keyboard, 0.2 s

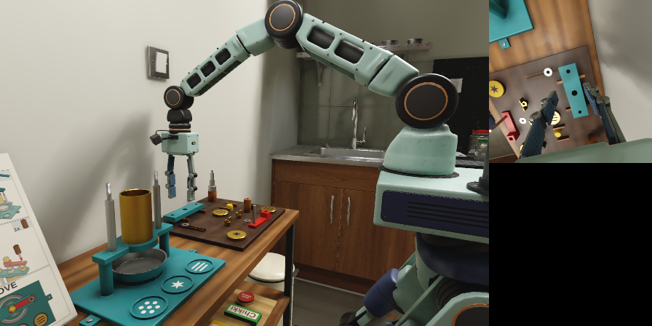R -188 240 867, 0 100 -1, -90 0 44, 59. Base. Camera 339, 0 17 99, 100 -1 0

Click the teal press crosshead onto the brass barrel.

> d2 f16 w15
